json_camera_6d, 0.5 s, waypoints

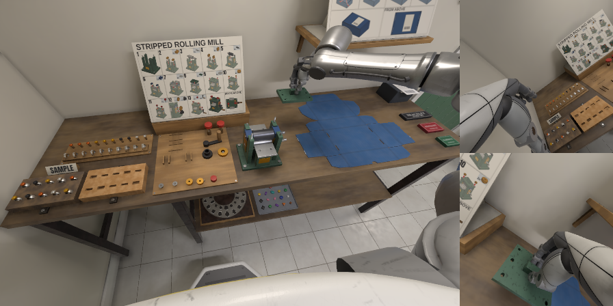R 276 -266 747, 1 64 77, -12 -76 64, 10, tips 16 38 134, 25 64 135, 8 64 136, -11 46 60. L -569 -77 254, 0 62 78, 16 77 -62, 104, tips 9 10 133, 25 -112 135, 6 -113 135, -11 -113 131. Base. Head -9 51. Camera 597, 0 -62 -78
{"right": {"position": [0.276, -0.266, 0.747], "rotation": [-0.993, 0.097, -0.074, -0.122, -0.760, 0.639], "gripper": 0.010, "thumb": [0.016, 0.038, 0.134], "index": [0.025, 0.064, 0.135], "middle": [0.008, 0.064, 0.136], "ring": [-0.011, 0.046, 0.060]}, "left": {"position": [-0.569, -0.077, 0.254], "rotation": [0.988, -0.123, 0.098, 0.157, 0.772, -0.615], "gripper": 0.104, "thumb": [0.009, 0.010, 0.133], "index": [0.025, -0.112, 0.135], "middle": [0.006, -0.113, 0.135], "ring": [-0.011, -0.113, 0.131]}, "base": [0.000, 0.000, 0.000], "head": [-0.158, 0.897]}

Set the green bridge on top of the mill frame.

{"right": {"position": [0.207, -0.221, 0.655], "rotation": [-0.989, 0.112, -0.094, -0.146, -0.755, 0.639], "gripper": 0.000, "thumb": [0.019, 0.069, 0.120], "index": [0.023, 0.049, 0.129], "middle": [0.006, 0.047, 0.127], "ring": [-0.011, 0.046, 0.061]}, "left": {"position": [-0.569, -0.076, 0.253], "rotation": [0.988, -0.125, 0.096, 0.157, 0.773, -0.614], "gripper": 0.104, "thumb": [0.009, 0.010, 0.133], "index": [0.025, -0.112, 0.135], "middle": [0.006, -0.113, 0.135], "ring": [-0.011, -0.113, 0.131]}, "base": [0.000, 0.000, 0.000], "head": [-0.157, 0.896]}
